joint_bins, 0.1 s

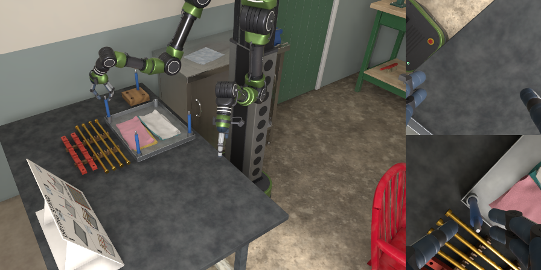R joints 2 23 94 -24 -88 -146, 621 -281 958, -7 1 -100, -74 67 5, 36, tips 0 -27 145, 12 26 147, -12 26 147. L joints 24 -13 137 -13 -86 -163, 369 375 962, 1 0 -100, 71 70 0, 113, tips 0 66 146, 12 -64 146, -12 -64 147. Torso joints 654. Base. Camera 1122 1303 1918, -46 -65 -61, -82 58 0

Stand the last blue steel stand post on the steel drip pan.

128 129 129 128 126 127 74 128 128 128 128 128 128 128 128 128 128 128 128 128 128 128 228 128 128 128 128 128 128 128 128 128 128 128 128 128
